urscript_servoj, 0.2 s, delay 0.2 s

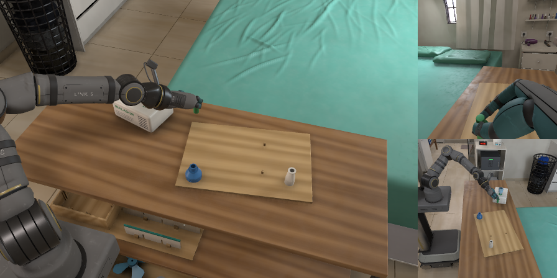R joints -53 50 -81 111 40 14 76, 562 -180 172, 72 -7 -69, -10 -99 0, 1, tips 13 29 105, 13 49 106, 6 37 55. Torso joints 513. Base. Camera -204 -451 882, 65 20 -73, 28 -96 -1
servoj([-0.9319, 0.8761, -1.4197, 1.9388, 0.7028, 0.2459, 1.3187])
rq_move(252)
set_thumb([0.013, 0.029, 0.105])
set_index([0.013, 0.049, 0.106])
set_middle([0.006, 0.037, 0.055])
set_torso([0.513])
set_base([0.000, 0.000, 0.0000])

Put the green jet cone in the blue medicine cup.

servoj([-1.1042, 0.8439, -1.4336, 1.8914, 0.6751, 0.2783, 1.2947])
rq_move(255)
set_thumb([0.013, 0.038, 0.103])
set_index([0.014, 0.041, 0.103])
set_middle([0.005, 0.037, 0.055])
set_base([0.000, 0.000, -0.0003])
